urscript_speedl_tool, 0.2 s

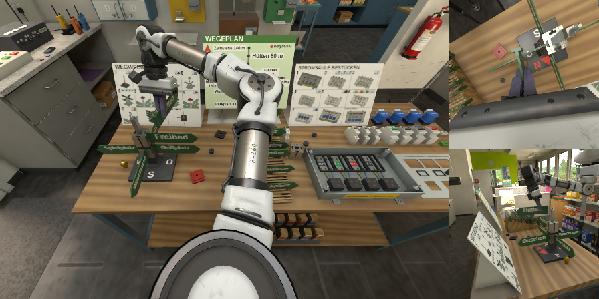R -218 391 496, -6 95 -30, -98 0 20, 3. Base. Camera 1462, 0 76 65, 100 0 0

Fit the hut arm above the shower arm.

speedl(in_tool([-0.074, 0.227, 0.020, 0.15, -0.03, -0.51]), a=5)
rq_move(254)
set_base([0.000, 0.000, 0.00])
